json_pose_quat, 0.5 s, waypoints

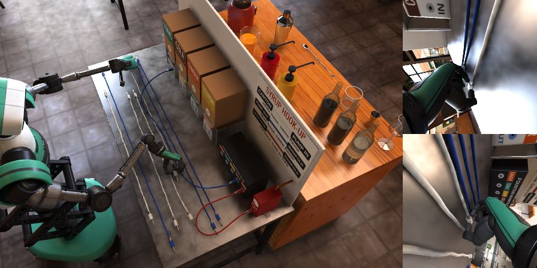R 613 -251 805, -18 -71 -68, 98 -13 -13, 9, tips 18 30 106, 18 64 107, 6 43 74, -10 40 66, -21 39 60. L 629 534 806, -8 73 -68, -99 0 12, 9, tips 17 -29 107, 18 -64 107, 6 -43 74, -10 -40 66, -21 -39 60. Base. Camera 436 -937 2192, 23 51 -83, 91 -42 0
{"right": {"position": [0.613, -0.251, 0.805], "rotation": [0.218, 0.669, 0.624, -0.339], "gripper": 0.009, "thumb": [0.018, 0.030, 0.106], "index": [0.018, 0.064, 0.107], "middle": [0.006, 0.043, 0.074], "ring": [-0.010, 0.040, 0.066], "little": [-0.021, 0.039, 0.060]}, "left": {"position": [0.629, 0.534, 0.806], "rotation": [0.240, -0.633, 0.664, 0.318], "gripper": 0.009, "thumb": [0.017, -0.029, 0.107], "index": [0.018, -0.064, 0.107], "middle": [0.006, -0.043, 0.074], "ring": [-0.010, -0.040, 0.066], "little": [-0.021, -0.039, 0.060]}, "base": [0.000, 0.000, 0.000]}

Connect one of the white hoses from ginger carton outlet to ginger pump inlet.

{"right": {"position": [0.614, -0.251, 0.797], "rotation": [0.213, 0.666, 0.626, -0.345], "gripper": 0.010, "thumb": [0.017, 0.029, 0.107], "index": [0.017, 0.066, 0.109], "ring": [-0.010, 0.040, 0.065]}, "left": {"position": [0.630, 0.534, 0.794], "rotation": [0.232, -0.628, 0.666, 0.328], "gripper": 0.010, "thumb": [0.017, -0.029, 0.106], "index": [0.017, -0.066, 0.109], "middle": [0.005, -0.043, 0.074], "ring": [-0.010, -0.040, 0.065]}, "base": [0.000, 0.000, -0.001]}
